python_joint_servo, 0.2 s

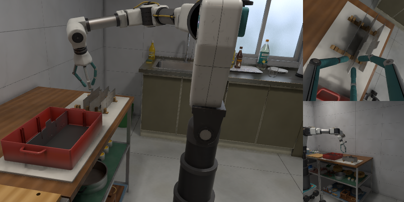R joints 92 54 -104 83 -108 89 29, 566 -425 168, 1 -39 -92, -100 -3 0, 29, tips 0 -21 199, 18 10 199, -18 10 199. Torso joints 441. Base. Camera 75 670 551, 14 -92 -36, -98 -17 6
arm.servo_j([1.614, 0.948, -1.809, 1.450, -1.884, 1.558, 0.507])
arm.gripper.move(0.029)
arm.move_thumb(0.000, -0.021, 0.199)
arm.move_index(0.018, 0.010, 0.199)
arm.move_middle(-0.018, 0.010, 0.199)
torso.move(0.441)
base.move(0.000, 0.000, 0.000)

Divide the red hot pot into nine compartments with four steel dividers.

arm.servo_j([1.627, 1.050, -1.828, 1.422, -1.898, 1.510, 0.389])
arm.move_middle(-0.018, 0.010, 0.200)
